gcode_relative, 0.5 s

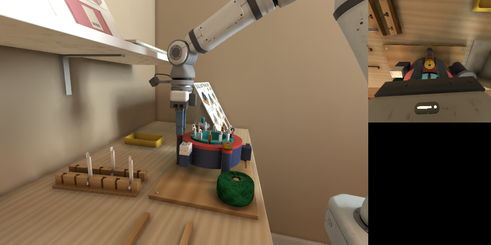R 585 -62 905, -1 0 -100, 23 -97 0, 33. Base. Camera 362 482 1060, 36 -91 -22, -93 -37 3

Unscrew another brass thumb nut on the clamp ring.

G91 G1 X0.2 Y0.0 Z-0.5 A0.0 B0.0 C19.3 S1.2
